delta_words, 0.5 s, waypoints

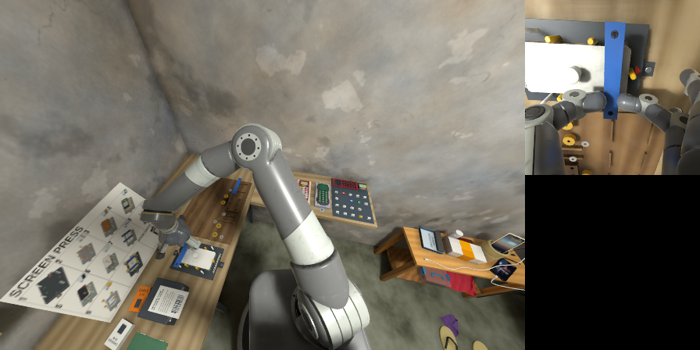R -333 770 282, 1 100 -3, -97 1 23, 12, tips 0 -20 158, 30 94 176, 0 16 160, -30 95 176. Base. Camera 831, 0 74 67, 100 0 0

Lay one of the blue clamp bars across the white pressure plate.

R left 1 down 16 tipaway 0 close 12t500505497i500500500m500490495r500500500 B500500500
